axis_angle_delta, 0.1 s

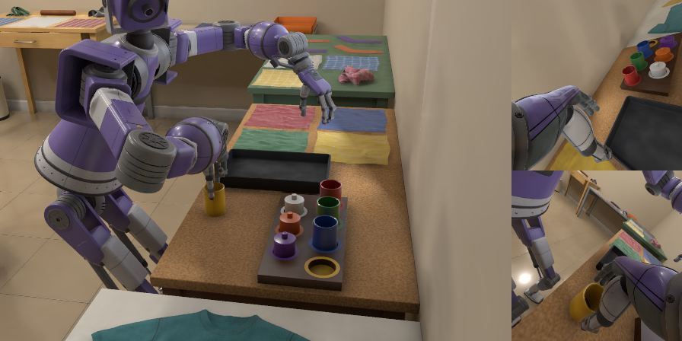R 270 -59 879, 0 0 -100, -16 99 0, 73, tips 15 3 124, 24 90 125, 7 90 125, -10 41 66. L 519 238 983, 0 0 -100, -82 58 0, 72, tips 15 -3 124, 24 -90 126, 6 -90 126, -10 -40 66. Base. Camera 613 -1281 1541, -16 88 -44, 99 17 -2

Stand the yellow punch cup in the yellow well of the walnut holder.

right position: 0.1 0.0 -1.8; rotation: 0.02 -0.96 -0.29 0.1; thumb: 0.0 0.0 0.0; index: 0.0 0.0 0.0; middle: 0.0 -0.1 0.0; ring: 0.0 0.0 0.0
left position: 0.0 0.0 0.0; gripper: 7.2; thumb: 0.1 0.0 0.0; index: 0.0 0.0 0.0; middle: 0.0 0.0 0.0; ring: 0.0 0.0 0.0
base: 0.0 0.0 0.0
